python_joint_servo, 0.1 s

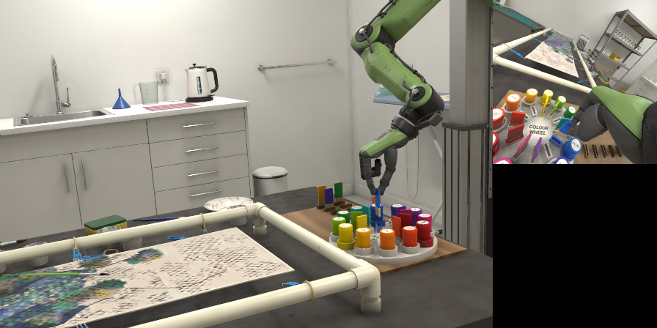R joints -30 46 98 -79 123, 240 -531 117, 9 -11 -99, -19 -98 9, 0, tips 15 40 124, 16 55 126, 7 45 66, -10 42 58. Torso joints 891. Base. Camera 1370 -1036 450, -96 18 -21, 20 98 -7
arm.servo_j([-0.525, 0.799, 1.715, -1.374, 2.146])
arm.gripper.move(0.000)
arm.move_thumb(0.015, 0.040, 0.124)
arm.move_index(0.016, 0.055, 0.126)
arm.move_middle(0.007, 0.045, 0.066)
arm.move_ring(-0.010, 0.042, 0.058)
torso.move(0.891)
base.move(0.000, 0.000, 0.000)

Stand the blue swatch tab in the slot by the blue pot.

arm.servo_j([-0.400, 0.729, 1.627, -1.496, 2.117])
arm.move_thumb(0.016, 0.046, 0.122)
arm.move_index(0.017, 0.048, 0.124)
arm.move_ring(-0.010, 0.042, 0.059)
